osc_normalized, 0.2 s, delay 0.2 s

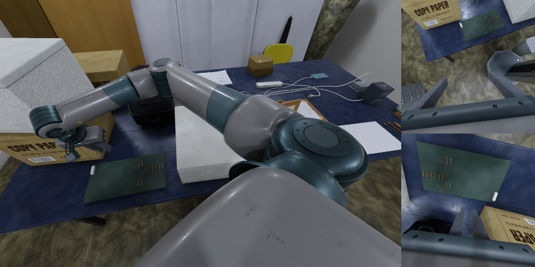R 640 3 909, 25 -16 -96, 52 86 -1, 21. L 373 416 1113, 21 -21 -95, -71 -70 0, 128. Base. Head -45 52. Camera 109 -50 1447, 44 -44 -78, -70 -71 0

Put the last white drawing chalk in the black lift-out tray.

[0.090, 0.206, -0.180, -0.014, -0.034, 0.007, 0.67, 0.000, 0.000, 0.000, 0.000, 0.000, 0.000, -1.00, 0.000, 0.000, 0.000, 0.000, 0.000]
